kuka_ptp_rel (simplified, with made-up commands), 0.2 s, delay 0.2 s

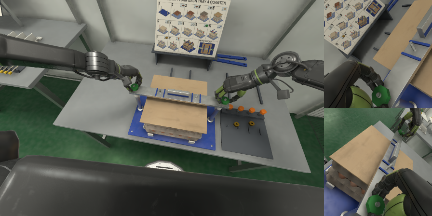R joints 97 62 -113 99 -53 54 112, 433 -240 946, -1 0 -100, 5 100 0, 31, tips 14 23 124, 24 68 125, 6 70 125, -10 43 56, -22 41 51. L joints 113 50 -135 118 -125 34 -122, 467 178 946, 0 1 -100, -87 49 1, 31, tips 15 -25 124, 24 -71 125, 6 -71 125, -10 -43 56, -22 -42 51. Torso joints 461. Base. Camera 91 6 1413, 50 5 -86, 10 -99 0

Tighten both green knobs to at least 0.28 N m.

R: PTP_REL {A1 -0.05, A2 -0.01, A3 0.06, A4 -0.01, A5 -0.04, A6 0.01, A7 0.03}
R: GRIP(15.5)
R: SET_thumb({thumb_x -0.7, thumb_y -1.1, thumb_z 1.0})
R: SET_index({index_x 0.4, index_y 1.0, index_z 0.9})
R: SET_middle({middle_x 0.4, middle_y 1.0, middle_z 1.0})
L: PTP_REL {A1 0.36, A2 -0.21, A3 -0.42, A4 -0.33, A5 1.52, A6 -0.58, A7 -1.23}
L: GRIP(15.4)
L: SET_thumb({thumb_x 1.4, thumb_y -8.0, thumb_z -4.1})
L: SET_index({index_x -0.8, index_y 4.1, index_z -2.1})
L: SET_middle({middle_x 0.5, middle_y 3.7, middle_z -2.1})
